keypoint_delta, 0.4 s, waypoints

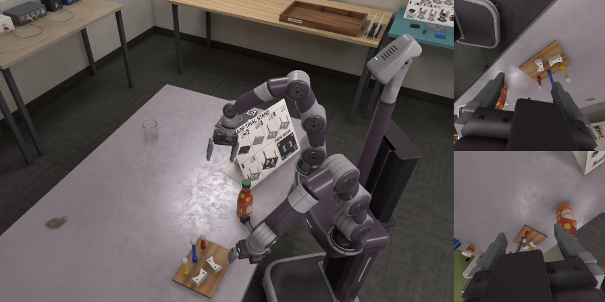R -16 1068 1147, -21 94 -25, 95 26 19, 94. L 75 1098 692, -19 94 28, -96 -12 -24, 94. Base. Camera 1341, 1 67 74, 100 -1 0

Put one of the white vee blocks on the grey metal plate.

R502499499500499501500500500 L502499499500501500500501500 B550488563
